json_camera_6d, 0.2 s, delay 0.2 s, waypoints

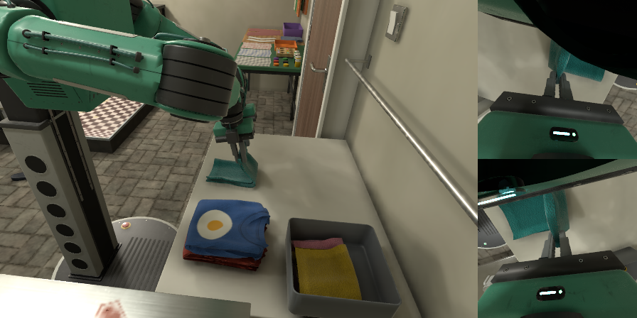R 6 -2 870, 20 83 51, 97 -10 -22, 10. L 19 -55 946, 22 88 41, -97 14 22, 8. Base. Camera 571, 3 -83 -55
{"right": {"position": [0.006, -0.002, 0.870], "rotation": [0.137, -0.543, 0.829, 0.970, -0.096, -0.223], "gripper": 0.010}, "left": {"position": [0.019, -0.055, 0.946], "rotation": [-0.134, 0.449, -0.883, -0.965, 0.142, 0.219], "gripper": 0.008}, "base": [0.000, 0.000, 0.000]}

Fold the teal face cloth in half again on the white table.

{"right": {"position": [-0.020, -0.001, 0.876], "rotation": [0.147, -0.539, 0.829, 0.952, -0.149, -0.266], "gripper": 0.006}, "left": {"position": [-0.008, -0.053, 0.952], "rotation": [-0.141, 0.454, -0.880, -0.950, 0.190, 0.250], "gripper": 0.005}, "base": [0.000, 0.000, 0.000]}
